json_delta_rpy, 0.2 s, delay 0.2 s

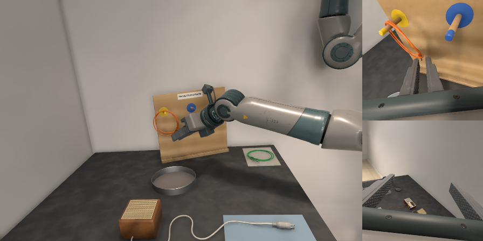R 447 100 629, 8 98 -17, 99 -6 12, 128. L 775 246 103, 86 2 -51, -6 -99 -15, 15. Camera 187 762 392, 71 -65 -28, -69 -71 -10

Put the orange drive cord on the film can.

{}
